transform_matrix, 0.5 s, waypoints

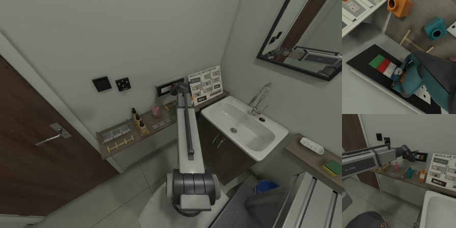R 694 -432 211, 97 -24 -1, -2 -6 -100, 0, tips 20 33 105, 18 63 105, 7 33 70, -8 29 64, -17 31 56. Base. Camera 17 121 770, 55 -43 -72, -62 -79 0
matrix: -0.240 -0.020 0.971 0.694 -0.969 -0.056 -0.241 -0.432 0.059 -0.998 -0.006 0.211; gripper: 0.000; thumb: 0.020 0.033 0.105; index: 0.018 0.063 0.105; middle: 0.007 0.033 0.070; ring: -0.008 0.029 0.064; little: -0.017 0.031 0.056
base: 0.000 0.000 0.000

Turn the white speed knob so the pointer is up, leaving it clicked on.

matrix: -0.239 -0.019 0.971 0.694 -0.969 -0.057 -0.239 -0.433 0.060 -0.998 -0.005 0.211; gripper: 0.013; thumb: 0.018 0.025 0.105; index: 0.017 0.071 0.106; middle: 0.007 0.034 0.081; ring: -0.008 0.030 0.071; little: -0.017 0.031 0.063
